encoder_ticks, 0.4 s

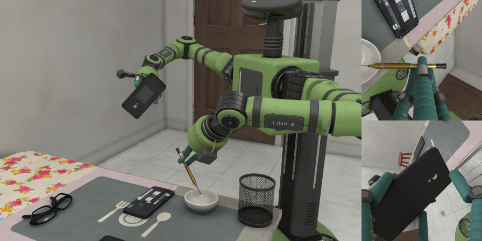R joints 130 67 -132 122 -19 21 -25, 473 -97 209, 35 86 -36, 61 -50 -61, 86. L joints 96 85 -95 120 122 -56 75, 423 223 110, 23 -67 -70, 67 -41 62, 12. Torso joints 391. Camera 683 1008 446, -29 -92 -27, -95 30 0
3527,2805,548,3433,1829,2283,1767,86,3141,3015,968,3411,3431,1416,2896,12,391

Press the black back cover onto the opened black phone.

3529,2805,547,3435,1828,2282,1769,84,3124,3020,957,3414,3426,1432,2879,7,391
